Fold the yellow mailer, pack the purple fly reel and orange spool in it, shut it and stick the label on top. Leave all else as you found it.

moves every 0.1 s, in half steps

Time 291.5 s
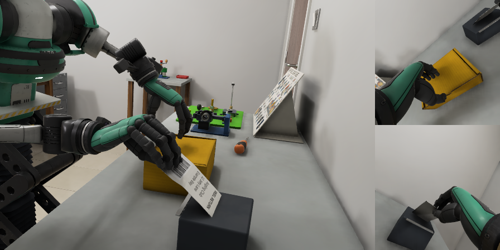C515 R496547377580555476553416484000t516542623i521554624m504553625r488551621l472552610e366533360 L491556446503600499403503525054t516484625i521416626m504415624r488415622l472414610e465526537

R496438520e507474484 L529482528501534502500i500501499r500502500l500500499
R499452533499498498500 L532488528501538502500t500502500i500499499m500502501r500503500l500498499
R500470547 L532492528501538502500t500498500m500501500r500502500l499500499
R502480558497496500500 L530490527501538502500t501489499i500503500m500503500r500503500l499501499
R503490571497496500500 L530490527501538502500t500499500i500502500m500501500l499498499e493476545
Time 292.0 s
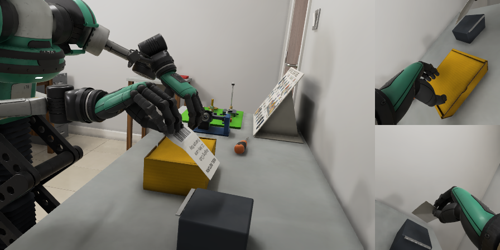C515 R495535387581554477553416486000t516542623i521554624m504553625r487551621l472552610e369532359 L498552453501600500417501555054t515486625i521416625m504417625r488418622l473418611e464521550

R504498576496496498500 L529490528501538502500t500489499i500508500m500505500r500503500l499500498
R505500580 L528492526501538502500t499503500i500503500m500502500l499499499
R505502580497496500500e533540532 L525494526500540500500t500501500m500502500r500502500l499494498
R504500578497494500500e534536531 L522494523500540500500i500501500m500501500l499501499
R505500577499494498500t500506498m500495497e533536535 L520496520500538500500t500501500i500503500m500503500r500503500l500499499
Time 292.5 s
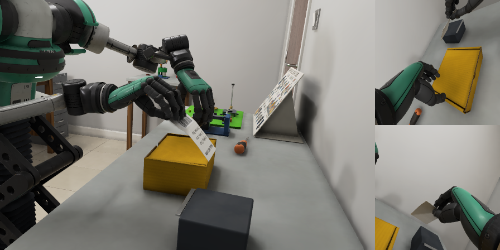C515 R496535408582553478552415491000t516542623i521554624m504553625r487551621l472552610e377543368 L505550460501600500441500581047t515483624i521421625m504421625r488421622l472415610e462517558

R505502577499496498500e533536542 L516498518500538500500t500495500m500501500r500502500l500506499
R505500577496496498500e533532545 L514498520500538500500t500498500m500502500r500502500l500500499
R504500578496494498500e533530545 L513500518500538500500t500495500i500503500m500502500r500502500l500504500
R504502578e533528545 L511500517500540500500t501488498i500507499m500505499r500503500l500504500
R504502578497496500500 L511498517500540500500t500499500i500501500m500501500
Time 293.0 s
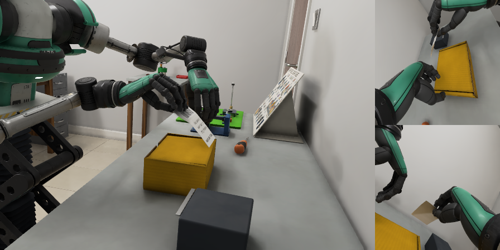C515 R498535428583551480551414494000t516542623i521554624m503552624r487551621l472552610e386551380 L509550465500600500473500596037t515478624i521426625m504425625r488424622l473421609e462515559

R504502576497496500500 L513498518502538499500t500493499i500504500m500503500r500503500l500503500
R503506563497496500500 L513500518502538499500t499505501i500499501
R503512547499496498500 L513500518501540502500t500502500i500501500r500502500l500502500
R501522526 L513498515501540502500m500502500
R499528508 L512498514500536500500t500501500i500501500r500501500
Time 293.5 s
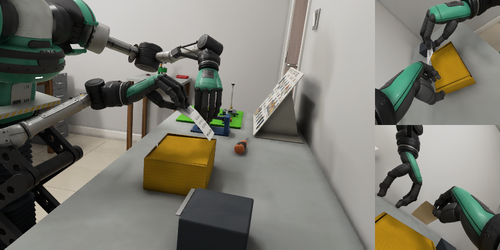C515 R499538443584550481551414497000t516542623i521554624m503552624r487551621l472552610e391556389 L513550469500600500508500600034t515477624i521428625m504428625r488427622l473425609e464515555

R500518500 L508498509500522500500
L502500506500508500500
hold
hold
hold
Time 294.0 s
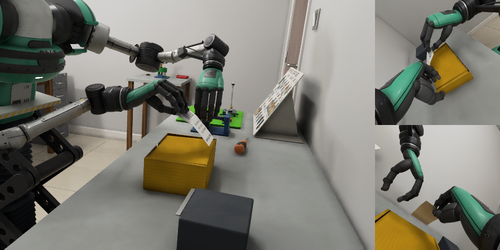C515 R499540443584550481551414497000t516542623i521554624m503552624r487551621l472552610e390556389 L514550471500600500518500598034t515478624i521429626m504429625r488428622l473426609e465515553

hold
hold
R497500500
hold
hold
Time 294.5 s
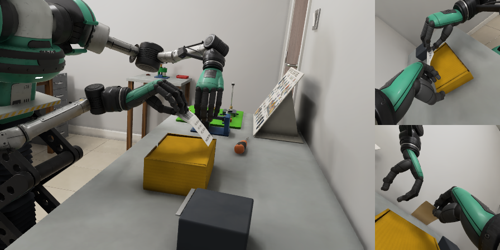C515 R498540443584550481551414497000t516542623i521554624m503552624r487551621l472552610e390556389 L514550471500600500518500598034t515478624i521429626m504429625r488428622l473426609e465515553

hold
R494512500e496496493
R490526501499498498500
R487534500497496500500 L499500498
R487532500
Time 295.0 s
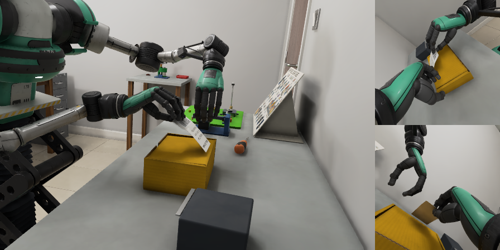C515 R496546443585550482551414499000t516542623i521554624m503552624r487551621l472552610e388556388 L514550471500600500518500598034t515478624i521429626m504429625r488428622l473426609e465515553

R489526499500498500500
R488522502 L499500493
R487520503 L493502458
R487518503 L486506422
R488518502 L482508402
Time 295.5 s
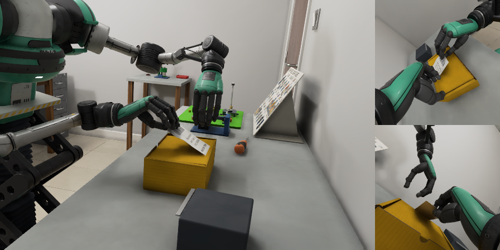C515 R493551443585550483551414499000t516542623i521554624m503552624r487551621l472552610e384556387 L512551460500600500518500598034t515478624i521429626m504429625r488428622l473426609e466515548

R490518501 L484508404
R491518502 L484510416e512496443
R491518502 L487514435
R493518501t499505498m501496498 L491518458
R494516500 L495524475
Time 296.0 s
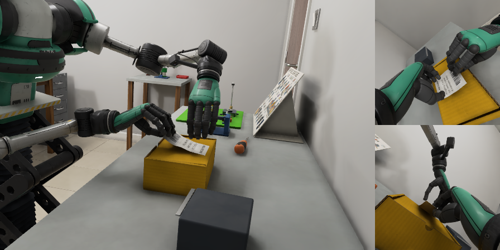C515 R491556444585550483551414499000t515542623i521554624m504552624r487551621l472552610e381557387 L508555442500600500518500598034t515478624i521429626m504429625r488428622l473426609e469516534

R496514501 L498526488
R496512501 L500528497
L500528500
R498502501 L500530500
L500528500
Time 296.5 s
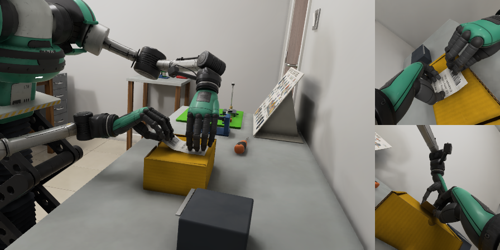C515 R491558444585550483551414499000t515542623i521554624m504552624r487551621l472552610e381557387 L509562441500600500518500598034t515478624i521430625m504429625r488428622l473426609e468519532

Rt499505498i500497499m500497498 L498528501
Rt500502500i500499500m500499500 L500528503
Rt501500500i500501500m500501500l500501500 L500528503i500498500
Rt500499500i500502500m500502500r500502500l500502500
Rt500499499i500503500m500503500r500503500l500503500 Li500497501
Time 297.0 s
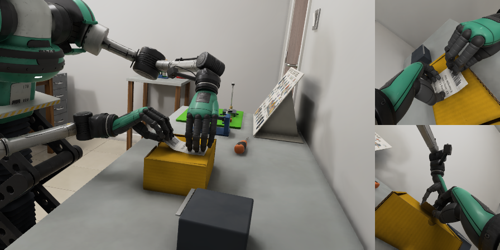C515 R490558444585550483551414499000t515539624i521555624m504553624r487552621l473553610e381557387 L508562441500600500518500598034t515479624i521430625m504429625r488428622l473426609e468519532

Rt500498499i500503500m500503500r500504500l500503500 Lt500497500i500500501m500501500
Rt500497499i500504500m500504500r500504500l500504500 Lt501491499i500503500m500502500
Ri500501500r500503500 Lt501485497i499506499m500504499
Rt500499499
Lt501489498i500504499m500501499
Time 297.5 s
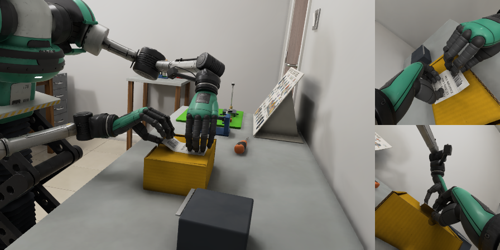C515 R490558444585550483551414499009t516534624i521558624m504558624r487557621l473557610e381557387 L508563440500600499518501598019t516467622i521433624m504433624r488428622l473426609e468520532

Lt500499500i500501500m500499500
R497496500t499502499 Lt500505502i500499501m500497501
R493496501 Lt499506502i500500501m500499501r500508500l500509500
R491494502t499504499 Lt499507502
R487492503 Lt499509502i500499501r500507500
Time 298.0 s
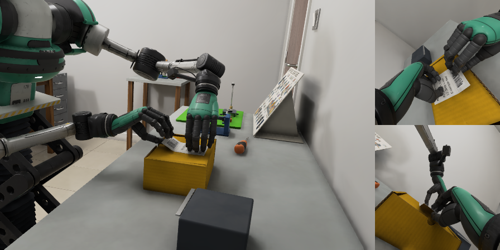C515 R490558444585550483551414499010t516533624i521558624m504558624r487557621l473558610e380557387 L508563440500600498518502598018t516466622i521434624m504433624r488435622l473433609e468520532

R480492504t499505499 Lm500499501
R474492506t498504499i500502500m500503500r500503500l500503500
R472490508t498504499i500503501m500503501r500505501l500507500e489498491 Lt497509502
R470488507t498503499i500503501m500503501 Li500495501m500495501r500492500l500492500
R477496504t500497501i500502501m500502501 Lt497509502
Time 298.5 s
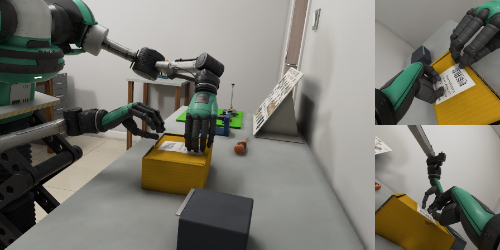C515 R483556445585550483550414499010t514536623i521561625m504561625r487561621l473564610e377557386 L508563441500600498518501598019t518468622i521434624m504433624r488433622l473431609e468520532

R480498504t501496501i500502500r500502500
R480498504t501496501m500501500
R480496501t501497500i500502500m500502500r500502500l500501500
R482494491t500498500 Lt497509502
R484490482
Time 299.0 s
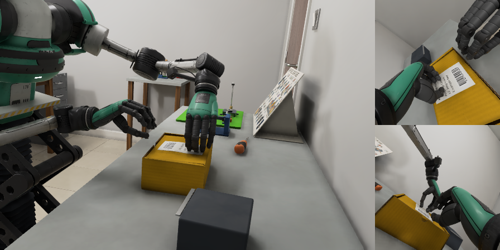C515 R477554445585550483551414499017t515531624i521563625m504563625r487564621l473565610e373556384 L508563441500600499518501598022t518469622i521433624m504431624r488428622l473427609e468520532

R493494485
R499498493
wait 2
L504524505
hold
R506504500
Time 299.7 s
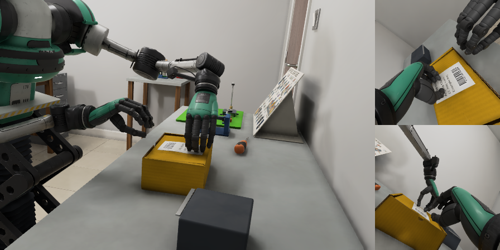C515 R476553444585550483550414499017t515531624i521563625m504563625r487564621l473565610e372555382 L508562441500600499518501598025t517471622i521432624m504431624r488428622l473427609e468520532

R507504499 Lt498505501
Lt498504501m500499501
Lt498503501i500498501
R504502499 Lt498501501i500499501
Lt499500501m500500501
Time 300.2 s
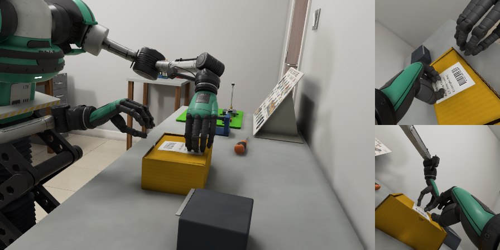C515 R476554444585550483550414499017t515531624i521563625m504563625r487564621l473565610e372555383 L508562441500600499518501598025t517472623i521432624m504431624r488428622l473427609e468520532

R504498489501500502500t500498500i500502500m500502500r500502500l500502500 L502518506m500499501
R504492465502500506500 L500498506503498500500t498504501i500497501m500498501r500499500l500498500
R503486442503500510500t500497500i500503500m500503500r500503500l500503500 L484486509503496500500t498508502i500495501m500496501r500498500l500497500
R504484434505502512500e490458448 L451486510t499509501i500495500r500497500l500497500
R504484434505502512500t500497500i500502500m500502500r500502500l500503500 L435494513m500497500
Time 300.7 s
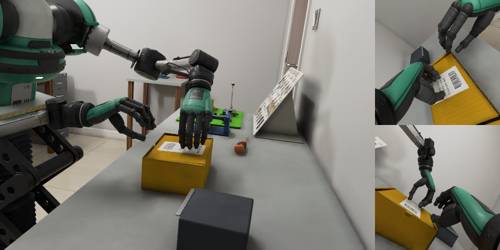C515 R477551432581556484557418496023t515528624i521566625m504566625r487567622l473568610e370550375 L502561443500600500516500599036t515479624i521427625m504427625r488426622l473424609e467520536

R510486434503502510500 L457508508
R515490435505502512500t500497500i500503500m500502500r500502500l500503500 L487516503
R522494434505502512500i500502500r500502500 L502520499
R524496435505502512500t500497500i500503500m500503500r500503500l500502500 L500512500
R524498435503502510500 L494494502
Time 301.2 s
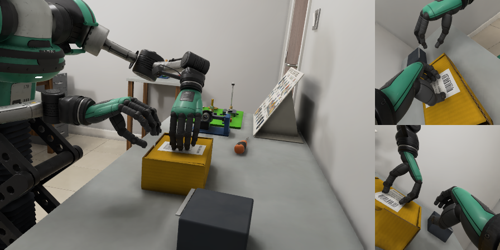C515 R482550415575565486565424493030t515524624i521569625m504569625r487570622l473572610e369538364 L498562443500600500516500599040t515481624i521426625m504426625r488425622l473423609e466522540

R524498435503502510500t500497500i500503500m500503500r500503500l500503500 L483484504e503492513
R524496435505502512500 L460484505e498494525
R524496435505502512500t500497500i500503500m500503500r500503500l499503500 L450498509
R524496435503502510500e502450472 L467510507
R524496435503502510500t500497500i500502500m500503500r500502500l500502500e502454475 L490516503
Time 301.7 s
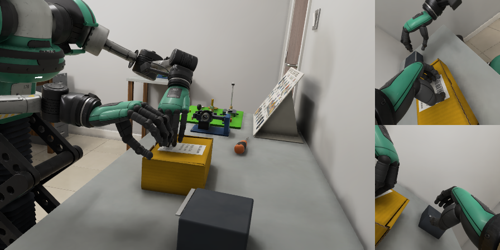C515 R488550398568573487572431489037t515521624i521573625m504573625r487574622l472575610e369526356 L490562445500600500516500599039t515481624i521426625m504426625r488425622l473423609e465522544

R524496435505500512500 L500520500
R519498445505500509500r500501500 L500504500
R511498470 L501464504
R504500492 L504434517497498500500
L512436545494494500500
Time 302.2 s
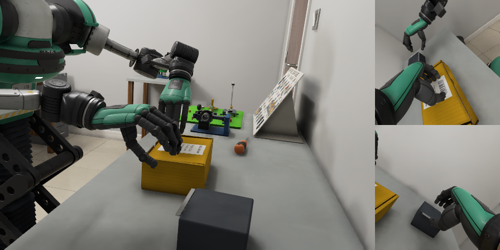C515 R491550388564576489575435487040t514519624i521574625m504575625r487575622l473576610e369520353 L491554447500600499515501599040t515481624i521426625m504426625r488425622l473423609e465520546

L518458571493490501500
L524472587493486501500
L526478593490486501500e466484584
L528482595490486501500
L528482595491486502500
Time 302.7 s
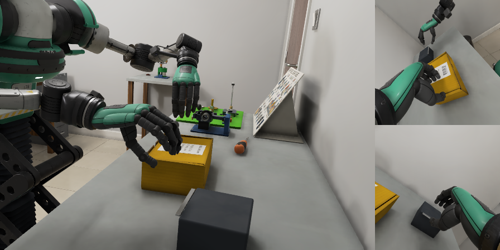C515 R491549389564576489575435487040t514519624i521574625m504575625r487575622l473576610e369520353 L498547470501600491503509600040t515481624i521426625m504426625r488425622l473423609e458516566

L525482594491486502500
L526482596490486501500
L526482596490486501500
L523484580493488501500
L513490544
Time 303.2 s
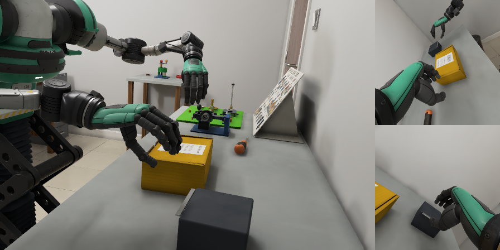C515 R491549389564576489575435487040t514519624i521574625m504575625r487575622l473576610e369520353 L504542493502598483491518598040t515481624i521426625m504426625r488425622l473423609e446512582

hold
hold
hold
hold
hold
R497498500 L498500501
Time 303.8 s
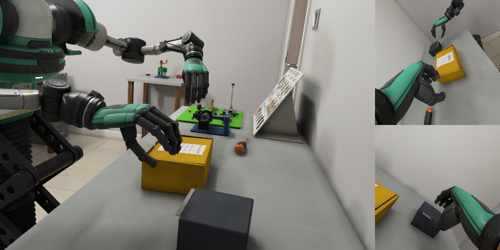C515 R491549389564576489575435487040t514519624i521574625m504575625r487575622l473576610e369520353 L504542493502599483491517598040t515481624i521426625m504426625r488425622l473423609e445511583

R496498501
L497500500
hold
L500500500
hold
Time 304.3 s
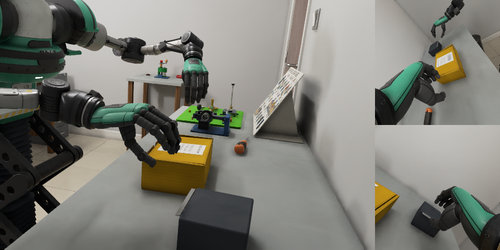C515 R490549389564576489575435487040t514519624i521574625m504575625r487575622l473576610e368519353 L504543493502599483491517598040t515481624i521426625m504426625r488425622l473423609e445511583

hold
hold
hold
hold
hold
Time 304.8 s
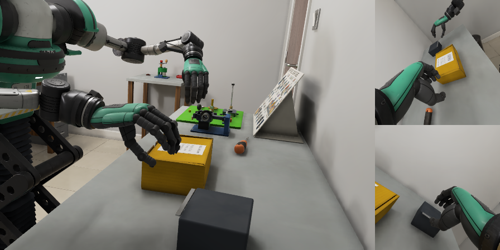C515 R490549389564576489575435487040t514519624i521574625m504575625r487575622l473576610e368519353 L504543493502599483491517598040t515481624i521426625m504426625r488425622l473423609e445511583

done
